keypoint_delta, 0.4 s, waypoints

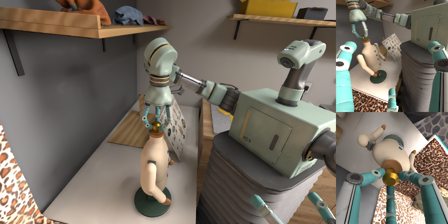R -14 325 518, 0 100 0, 1 0 -100, 29, tips 0 -24 147, 14 15 146, -21 8 146. L 248 326 208, -21 7 98, 90 -37 22, 142, tips 0 82 147, 71 -41 147, -71 -41 147. Base. Camera 731, 4 47 88, 100 -8 0

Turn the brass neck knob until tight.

R500500500499500484501500515t501511496i497491498m510493495 L500500500500500500500500499 B500500500
